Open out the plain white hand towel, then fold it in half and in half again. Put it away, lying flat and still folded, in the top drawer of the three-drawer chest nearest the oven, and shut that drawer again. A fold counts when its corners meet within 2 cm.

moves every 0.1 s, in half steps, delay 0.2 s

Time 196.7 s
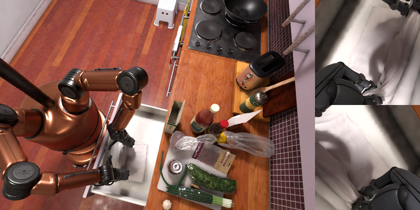C568 R463767251467594502594533493005t514524606i520542606m506541606r489539602e393669245 L468766293468594513413466536004t513474606i519457606m504458606r489461602e485651335

Rt500493499i500516497m499514499r501508499 Lt499509500i498487498m500488500r501490499
Rt500496499i500509498m499506499r501505499 Lt500505500i499494499m500494500r501494500
Rt500499500i500502500m500501500 Lt500501500i500499500m500498500r501497500
Rm500499500
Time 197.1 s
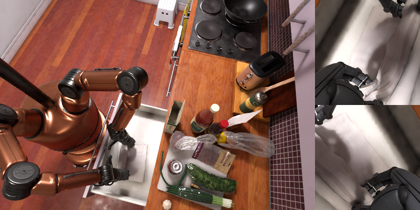C568 R463767251467594502594533493028t513519605i518560605m503561605r489557602e393669245 L468766293468594514413466536028t512481604i517439605m503441605r489442602e485651335

Rt500502500i500501500m501500500r500498500
Rt501511498i500497499m500497499r500496500 Li500501500
Rt501515496i500494498m500496499
Rt501512497i500494499
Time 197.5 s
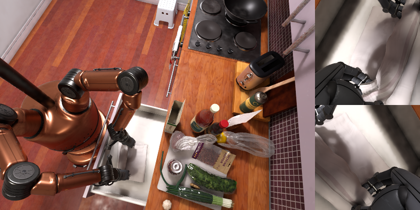C568 R463767251467594502594533493029t513519605i518561605m503561605r489560602e393669245 L468766293468594514413466536029t512481604i517440605m503440605r490440602e485651335

Rt500503499i500498500m500499500r500499500
R500498500t500498502i500501501r500498500 L500498502
R498488500t499496502 L498488501
R498474500r500498500 L498474501
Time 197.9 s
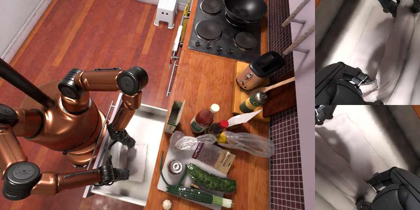C568 R463767251467594502594533493013t514532602i518556604m503557604r489556602e393669245 L468766293468594514413466536029t512481604i517440605m503440605r490440602e485651335

R496458499500500498500m500499500r500498500 L498458501499500498500
R498450500t500498500 L500452502
R514454493500498492500 L515454499498498491500
R534462487500496484500e490498491 L535462498495494485500
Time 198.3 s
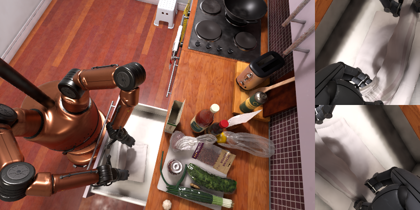C568 R463760251467594502594533493017t513528604i518558605m503557604r489553602e391666244 L468759293469594513413467536028t512481604i517440605m503440605r490440602e482646336

R549478483499496479500i500501500e498516491 L550478497492492482500
R556496480499496477500t500499501m500500501 L558496497490494479500
R555512482499496479500 L556512497492494480500
R547526482500496484500t500493501i500501501m500503501r500507500 L546524496495496485500
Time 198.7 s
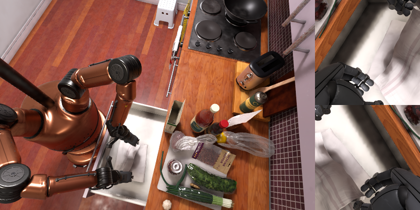C568 R469754249477597501597523495018t513526604i518558605m503557604r489553602e390664243 L475753293478597509409476534028t512481604i517440605m503440605r490440602e478639340

R542534485499496485500i500501500m500503500 L538532496495496487500
R538536486499498485500 L536536496495496487500
R531530489499498487500 L530532497496496489500
R525524491500498492500 L523524497498498491500
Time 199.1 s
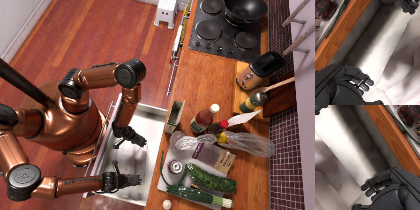C568 R481759245490599500599510498025t513521605i518559605m503559605r489558602e393674243 L486758292490599504406489531028t512481604i517440605m503440605r490440602e483646340

R513514495499498494500 L513514499
L504504501499500498500
R500500500500500500500
hold
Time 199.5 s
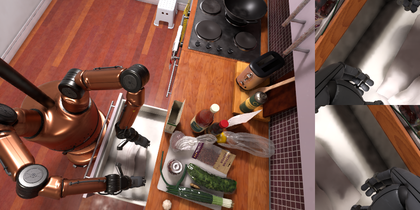C568 R486764243497600500600503500028t513519605i518559605m503560605r489560602e395682244 L491764291496600502405496530028t512481604i517440605m503440605r490440602e486653339

hold
R506506501 L505508497
R514516501 L512518494
R524526503 L521526490
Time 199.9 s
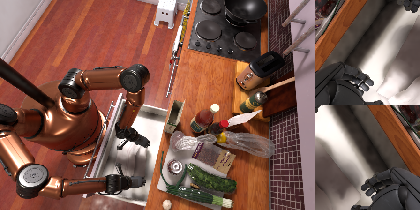C568 R487764243497600500600503499028t513519605i518559605m503560605r489560602e395682244 L491764291497600501405496530028t512481604i517440605m503440605r490440602e487653339

R526530502 L523532489
R522530501 L518532492
R516528500 L513528495
R510524500 L507524497
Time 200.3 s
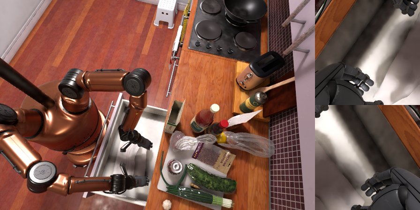C568 R492770243497600500600503500028t513519605i518559605m503560605r489560602e399689247 L496770289496600501405496530028t512481604i517440605m503440605r490440602e489658338

R504522501 L502522500
R500518500 L500518500
R500512500 L500512500
R500506500
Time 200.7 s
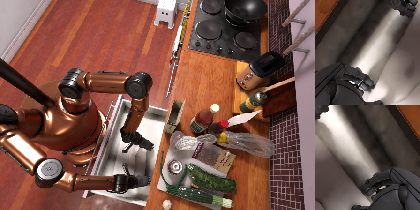C568 R493776244497600500600503500028t513519605i518559605m503560605r489560602e401696251 L497775289497600501405496530028t512481604i517440605m503440605r490440602e490664337

L500502500t501500500
L500502500
Rt499500499
Rt499508499i500496500m500495500r500495500 Lt501496500i500505500m500505500r500505500
R498504500501500496500t500506500 L500502500499500496500
R498504500500500492500i500496500m500495500r500495500 L498502500497500493500t500496500i500505500m500505500r500505500
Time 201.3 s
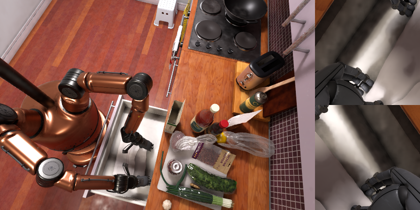C568 R494776243497600500600503500028t513519605i518559605m503560605r489560602e401697251 L497776289497600501405496530028t512481604i517440605m503440605r490440602e491665336

Rt500504500i500496500m500495500r500495500 Lt500496500i500505500m500505500r500505500
Rt500505500i500496500m500495500r500495500 Lt500496500i500505500m500505500r500505500
R500506500i500496500m500495500r500495500 Lt501496500i500506500m500505500r500505500
Rt500505500i500496500m500495500r500495500 Lt501495500i500506500m500505500r500505500
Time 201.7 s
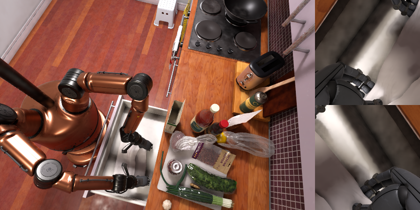C568 R493776243500600500600500500018t512523605i518555605m503554605r489554602e400697250 L496776288499600500405499530020t512478604i517446605m503446605r490446602e491666336

Rt500506500i500496500m500495500r500495500 Lt501495500i500506500m500505500r500505500
Rt500506500i500495500m500495500r500495500 Lt500495500i500506500m500505500r500505500
Rt500502499i500495500m500494499r500495500 Lt500494500i500507499m500506500r500505500
Ri500495500m500494499r500494500 Lt500493500i500508498m500506500r500505500
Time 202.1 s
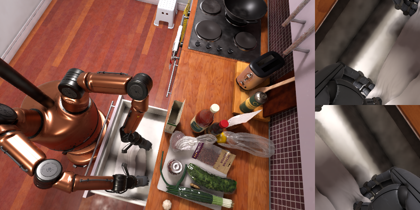C568 R493776243500600500600500500011t512526605i518551605m503548606r489548602e400697250 L496776288499600500405499530011t512476605i518452606m503452605r490452602e491666336

Ri500494499m500494499r500494500 Lt500497499i500507498m500507499r500506500
Ri499494499m500494500 Lt501491498i500504499m500503498
Ri499494499 Lt502483495i499508497m501505497
Rt500502500i500494499 Lt502476492i498511495m501507496
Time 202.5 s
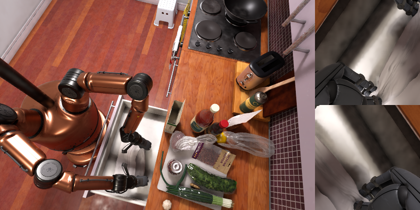C568 R494776243500600500600500500005t512526605i518546606m503542606r489541603e400697250 L497776288499600500405499530004t512474606i518458606m503457607r490459603e491666336

Lt502474490i498513494
Rt501511498i499494498m501495498
Rt501519494i498491496m501493496
Rt502524491i498487494m501492495
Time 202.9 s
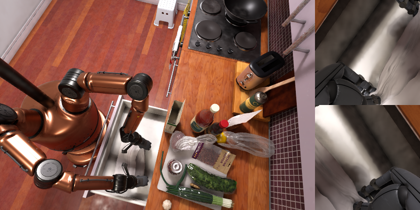C568 R494776243501600500600499500004t513525605i518543606m503540607r489539602e400697250 L497776288499600500405499530002t512472605i516458605m503458606r490461602e491666336

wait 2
R496496499 L500496502
R494486499 L500484502
R492474500 L500474500
R490462500 L498464500500500498500e488462497
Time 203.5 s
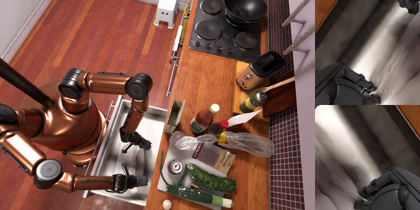C568 R493776244500600500600500500001t512527605i516542605m504540606r489539602e400696250 L497776288499600500405499530001t513472605i518458605m503458606r490461602e491666336

R486454499500502500500 L496456499500502498500
R484450500500504500500 L494450499500504500500
R483448502500504500500e483446486 L494446499500506500500
R484448500500506500500 L496446499500506500500
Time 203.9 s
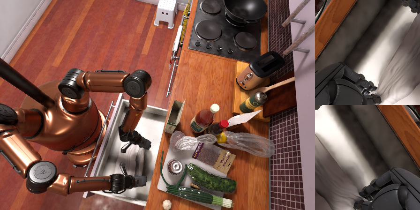C568 R491769243500600500600500499001t512527605i516542605m504540606r489539602e398687247 L496768288500600500405500530001t513472605i518458605m503458606r490461602e489658337

R484454498 L496454499
R487464501500502500500 L498466500500502500500
R494480501 L500482500500502500500
hold
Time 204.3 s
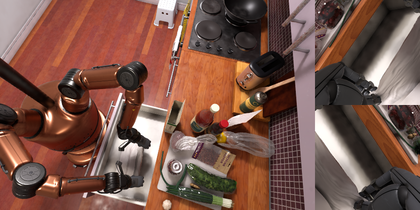C568 R488758243501600500600499495001t512527605i516542605m504540606r489539602e395676245 L495757288500600500406500534001t513472605i518458605m503458606r490461602e484648339

hold
hold
R500500500500502500500
hold
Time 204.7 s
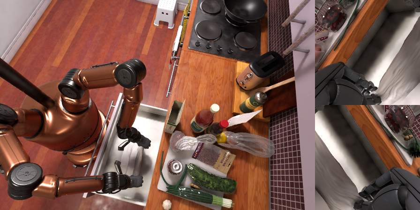C568 R487755243501600500600499495001t512527605i516542605m504540606r489539602e394673244 L496755288500600500406500535001t513472605i518458605m503458606r490461602e483646340

R504506499 L504508499
R507516497 L509518498
R511524498 L513528499
R515530497 L517536498
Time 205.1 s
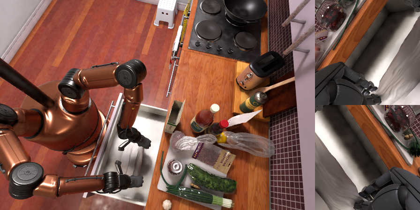C568 R488756243501600500600499494001t512527605i516542605m504540606r489539602e395674245 L496757288500600500406500534001t513472605i518458605m503458606r490461602e483646340

R517530496 L517538498
R517530496 L515538497
R513528497 L515534499
R511528498500498500500 L513532499
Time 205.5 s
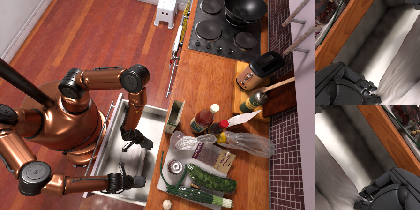C568 R491763243500600500600499494001t512527605i516542605m504540606r489539602e397681246 L499764287500600500406500535001t513472605i518458605m503458606r490461602e487653339

R511528498 L511532498500498500500
R511528496 L511532498
R511522498 L508526500
R508516500500498500500 L506520501
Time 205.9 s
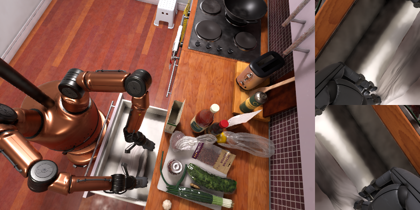C568 R493769242500600500600500495001t512527605i516542605m504540606r489539602e399689248 L502771287500600500406500534001t513472605i518458605m503458606r490461602e489661337

R502510499 L502510500500498500500
hold
hold
R500498500
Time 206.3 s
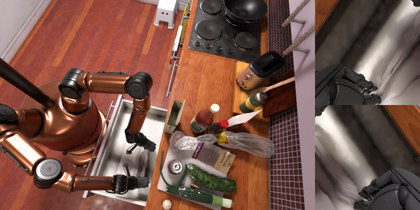C568 R495773242500600500600500496001t512527605i516542605m504540606r489539602e401694250 L503775286500600500406500533001t513472605i518458605m503458606r490461602e491665337

Lt502477491i498512495
Lt501485494i499505497m501500498r499494501
Lt500500498i500490500m500488500r499486501
Lt499511499i499480500m500480500r499479500
Lt500513500i500479500m500484500r500484500
Lt500514500i499484499m500489500r501492499
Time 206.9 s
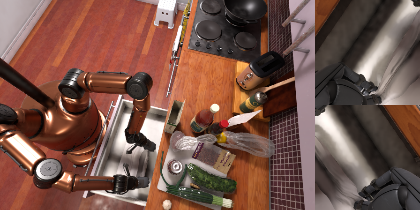C568 R495772242500600500600500496001t512527605i516542605m504540606r489539602e401694250 L503775286500600500406500533003t513472605i519457606m503455605r489456603e491665337

Li499494500r501494499
Lt500505500i499500500m500498500
Lr500497500
Lt499502500
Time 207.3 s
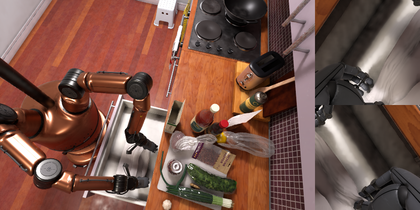C568 R495772242500600500600500496001t512527605i516542605m504540606r489539602e401694250 L503775286500600500406500533034t513484604i518437605m503438605r489440603e491665337

Lt499501500
Lt499500500
Lt499499501
hold
Lt500498501
L498490501t500498500
L496482501
L494478499
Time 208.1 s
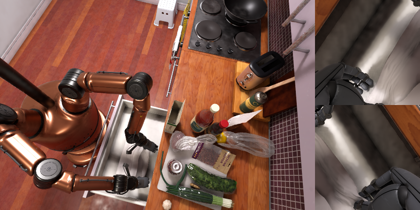C568 R495772242500600500600500496001t512527605i516542605m504540606r489539602e401694250 L503775286500600500406500533036t512486605i517438606m503437605r489437602e491665337

L494478499
L496478499
L496480501
L496486501
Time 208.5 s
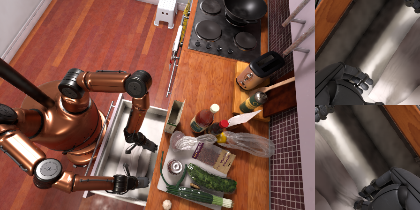C568 R495772242500600500600500496001t512527605i516542605m504540606r489539602e401694250 L502771286500600500406500533034t513484605i517438606m503437605r489437602e490661337

L498494500
hold
hold
hold
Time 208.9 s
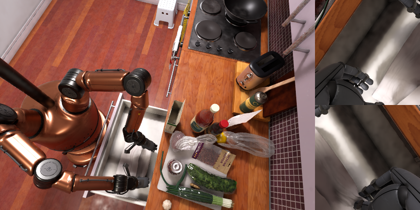C568 R495772242500600500600500496001t512527605i516542605m504540606r489539602e401694250 L502769286500600500406500533034t513484605i517438606m503437605r489437602e489659338

L496512499
L492526500
L492530500
L494526499
L498524501
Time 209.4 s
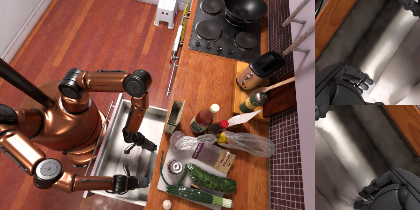C568 R495772242500600500600500496001t512527605i516542605m504540606r489539602e401694250 L501771286500600500406500533034t513484605i517438606m503437605r489437602e490661337

L500520502
hold
L500506502
Li500499500
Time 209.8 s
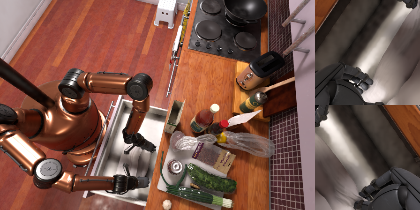C568 R495772242500600500600500496001t512527605i516542605m504540606r489539602e401694250 L500776286500600500406500533034t513484605i517438606m503437605r489437602e491666336

hold
Lt500494500i500505500m500504501r500505500
hold
Li500505500m500505500r500506500
Lt500494500i500506500m500505500r500506500
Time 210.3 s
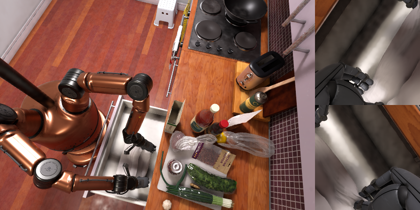C568 R495772242500600500600500496001t512527605i516542605m504540606r489539602e401694250 L500776286500600500406500533031t512483605i517440605m503440605r489439602e491666336

Lt500494500i500506500m500505500r500506500
Lt500494500i500506500m500505500r500506500
Lt500494500i500506500m500505500r500506500
Lt500493499i500506499m500505500r500506500
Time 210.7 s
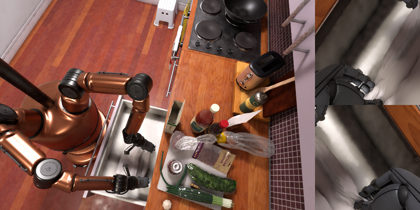C568 R495772242500600500600500496001t512527605i516542605m504540606r489539602e401694250 L500776286500600500406500533020t512478605i518446606m503446605r489446602e491666336

Lt500493499i500507499m500505500r500506500
Lt501492499m500505500r500506500
Lt501498499i500505500m500505500r500506499
Li500505500m500505500r500506499
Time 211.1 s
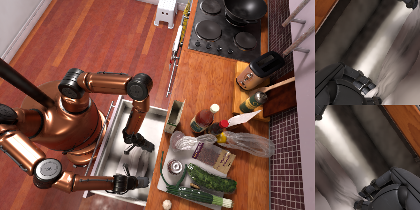C568 R495772242500600500600500496001t512527605i516542605m504540606r489539602e401694250 L500776286500600500406500533010t512474605i518452605m503451605r489453603e491666336

Li500506499m500506499r500506500
Li500507499m500506500
R500500500 Lt500497500m500506500
Lt500492499i500503499m501502499
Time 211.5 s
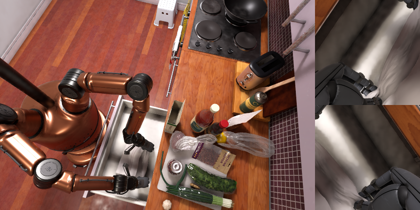C568 R495772242500600500600500496001t512527605i516542605m504540606r489539602e401694250 L501776286500600500406500533008t512476605i518456606m503456606r489460603e491666336

Lt501483495i499507497m501503497
Lt502475492i498512495m501506496
Lt502475491
Li500513495
hold
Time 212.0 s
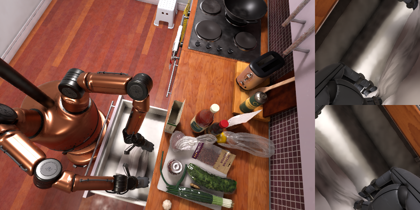C568 R495772242500600500600500496001t512527605i516542605m504540606r489539602e401694250 L501776286500600500406500533006t513475605i518457606m503457605r489462603e491666336

hold
hold
Lm501507497
hold
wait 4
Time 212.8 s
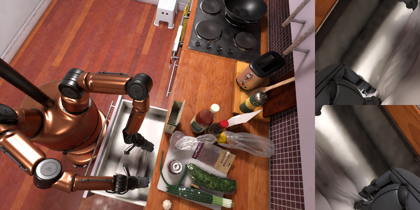C568 R495772242500600500600500496001t512527605i516542605m504540606r489539602e401694250 L500776286500600500406500533005t512475605i514458605m505457605r489462603e491666336

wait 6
R494488501 L495496503
R487478503500502500500 L493482504500502500500
R483466504 L491466504e489464502
R480456506 L489454504500502500500i502513495
R478446505500502500500 L491444502500502500500
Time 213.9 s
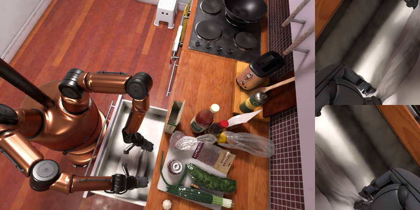C568 R493770242500600500600500495001t512527605i516542605m504540606r489539602e400691249 L500774286500600500406500534004t512475605i514458605m505457605r489462603e491665337

R481440504 L492438500500504500500
R487432505500502500500e482446490 L494432501t503476491
R489428504 L496430501500504500500
R494424501 L499428498
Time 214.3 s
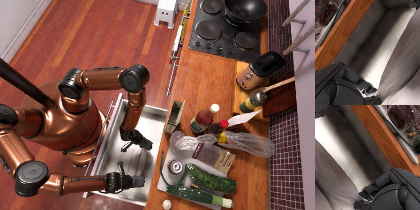C568 R490759243501600500600499494001t512527605i516542605m504540606r489539602e397677246 L498763287500600500406500535004t512475605i515458605m505457606r489462603e487653338

R498422500500502500500 L503424497500504500500
R502422500499502496500 L507422497499502496500
R508416500500500492500 L511420498498500491500
R513416497500500492500 L513418497496500491500
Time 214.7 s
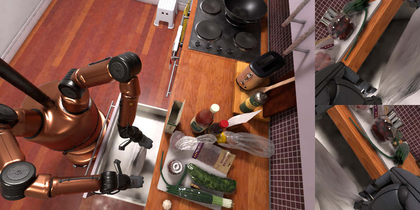C568 R488741243501600500600499492001t512527605i516542605m504540606r489539602e392667245 L498745286500600500408501538004t512475605i515458605m505457606r489462603e478639342

R516418493500500490500 L517418496496500491500m499507496
R518422494499500487500 L520422494496500489500
R518424494499500485500 L520424494495500487500
R520426492498500483500e488486497 L518426494493500486500
